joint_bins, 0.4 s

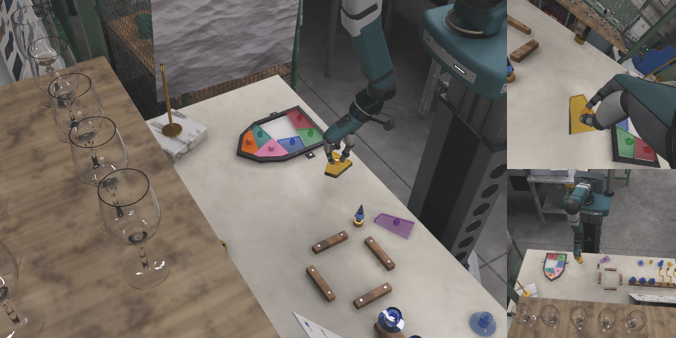R joints 2 66 137 -61 10, 399 12 71, 2 11 -99, 99 -17 0, 5, tips 15 31 124, 16 59 126, 6 45 64. Torso joints 892. Camera 989 911 1151, -24 -64 -73, -93 37 -1

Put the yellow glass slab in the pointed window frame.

185 109 113 162 130 0 128 128 128 128 128 128 128 128 128 128
